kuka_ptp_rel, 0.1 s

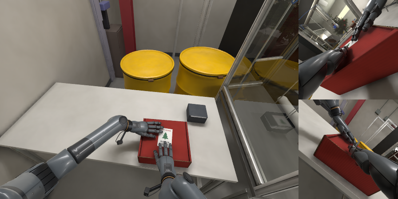R joints -18 23 -43 116 143 49 -124, 370 -31 46, 29 2 -96, 96 6 29, 29, tips 58 103 74, 33 143 97, 6 154 100, -22 144 97. L joints 17 31 -36 85 84 -44 -71, 529 74 47, 18 -28 -94, -21 93 -31, 28, tips 58 -103 74, 33 -143 97, 6 -153 102, -22 -144 97. Torso joints 813. Base. Head 7 46. Camera 129 10 769, 69 8 -72, 12 -99 0

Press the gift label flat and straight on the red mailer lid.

R: PTP_REL {A1 -0.20, A2 0.02, A3 -0.10, A4 0.02, A5 -0.28, A6 -0.09, A7 0.18}
R: GRIP(13.7)
L: PTP_REL {A1 -0.02, A2 0.01, A3 0.00, A4 0.05, A5 -0.02, A6 0.01, A7 0.02}
L: GRIP(26.1)
L: SET_middle({middle_x 0.0, middle_y 2.8, middle_z 1.7})
